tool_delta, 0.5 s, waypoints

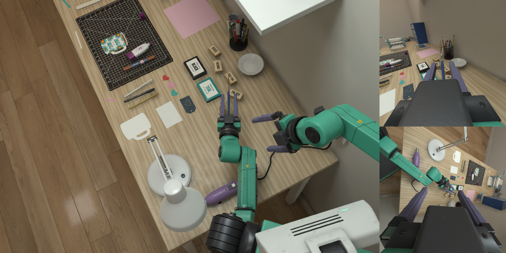R 110 1001 422, -47 82 31, -43 -53 73, 80. L 24 1269 687, 4 12 99, 100 0 -4, 34. Camera 1423, -9 91 41, 100 10 0

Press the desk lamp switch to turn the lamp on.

R500500500 L501492482502497499500
